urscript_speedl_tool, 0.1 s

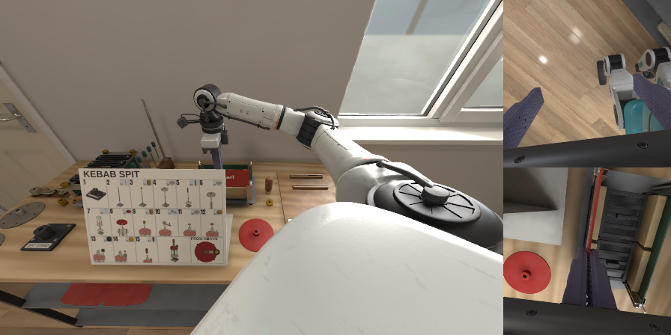R -118 387 476, 0 100 0, 1 0 100, 3. L -312 196 -197, 0 100 0, 61 0 79, 128. Base. Head -52 38. Camera 561, 0 61 79, 100 0 0

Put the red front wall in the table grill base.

speedl(in_tool([0.000, 0.000, 0.060, 0.00, 0.00, 0.00]), a=5) # right
rq_move(255) # right
speedl(in_tool([0.000, 0.000, 0.000, 0.00, 0.00, 0.00]), a=5) # left
rq_move(0) # left
set_base([0.000, 0.000, 0.00])
set_head([0.00, 0.00])
